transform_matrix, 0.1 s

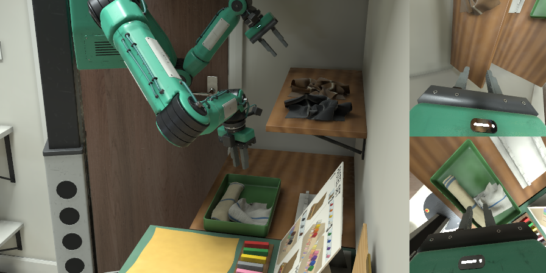R 425 -217 953, 17 5 -98, 61 -79 6, 25. L 626 119 1234, 63 -24 -74, -70 23 -68, 40. Base. Camera 113 -1744 1629, 12 93 -35, 99 -13 -1
right matrix: 0.774 0.611 0.166 0.425 0.612 -0.789 0.049 -0.217 0.161 0.064 -0.985 0.953; gripper: 0.025
left matrix: -0.335 -0.700 0.631 0.626 -0.942 0.232 -0.243 0.119 0.024 -0.676 -0.737 1.234; gripper: 0.040
base: 0.000 0.000 0.000

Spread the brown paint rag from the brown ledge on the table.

right matrix: 0.775 0.602 0.190 0.426 0.605 -0.795 0.052 -0.215 0.182 0.075 -0.980 0.961; gripper: 0.041
left matrix: -0.335 -0.704 0.626 0.625 -0.942 0.228 -0.248 0.116 0.032 -0.673 -0.739 1.234
